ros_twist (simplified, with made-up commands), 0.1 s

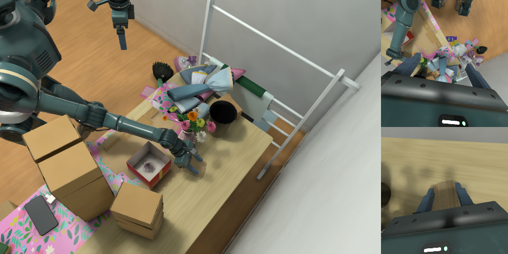R 688 -352 48, 60 -25 -76, -38 -92 0, 52. L 416 -4 463, 0 0 -100, 0 100 0, 110. Camera 521 -829 1197, 11 50 -86, 99 -9 8

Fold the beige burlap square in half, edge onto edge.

right_twist: {linear: {x: 0.000, y: 0.000, z: 0.000}, angular: {x: 0.00, y: 0.00, z: 0.00}}
right_gripper: {position: 0.052}
left_twist: {linear: {x: 0.000, y: 0.000, z: 0.000}, angular: {x: 0.00, y: 0.00, z: 0.00}}
left_gripper: {position: 0.110}
